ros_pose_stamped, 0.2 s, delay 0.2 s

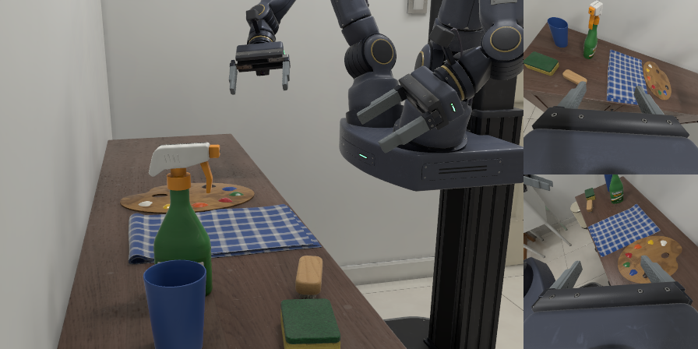R 412 -5 239, 21 75 -63, 94 -33 -9, 110. L 316 442 219, 84 -16 -52, -2 -96 26, 90. Camera 674 1251 390, -20 -94 -27, -98 21 -1
right_pose: {position: {x: 0.4124, y: -0.0049, z: 0.2391}, orientation: {x: -0.748, y: -0.505, z: -0.328, w: 0.279}}
right_gripper: {position: 0.1100}
left_pose: {position: {x: 0.3164, y: 0.4418, z: 0.2189}, orientation: {x: 0.871, y: 0.054, z: 0.473, w: 0.122}}
left_gripper: {position: 0.0900}

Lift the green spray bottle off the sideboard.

right_pose: {position: {x: 0.4127, y: -0.0045, z: 0.2386}, orientation: {x: -0.748, y: -0.505, z: -0.328, w: 0.279}}
left_pose: {position: {x: 0.4023, y: 0.4713, z: 0.1675}, orientation: {x: 0.851, y: -0.001, z: 0.517, w: 0.099}}
